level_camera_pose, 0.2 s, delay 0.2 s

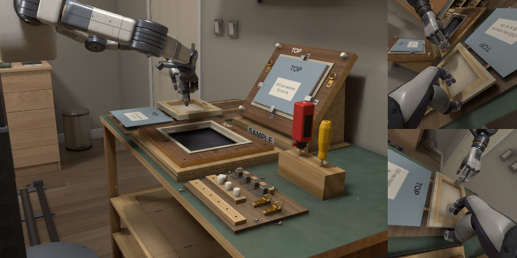R -32 389 1607, 8 100 5, -3 -4 100, 48, tips 15 15 124, 24 78 125, 6 79 125, -10 40 66, -21 39 60. L -72 389 1838, 13 99 6, -42 0 91, 48, tips 15 -15 125, 24 -78 125, 6 -79 125, -10 -40 66, -21 -39 59. Base. Camera 493, 0 30 95, 100 0 0
R492597652508600505497496600048t500500500i500500500m500500500r500500500l500500500 L482597710513599506458500591048t500500500i500500500m500500500r500500500l500500500 B500500500

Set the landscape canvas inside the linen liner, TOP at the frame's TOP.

R498599656511599505479498598055t500496500i500503500m500503500 L481608709512599506457500590055t500503500i500497500m500497500r500500499l500500499
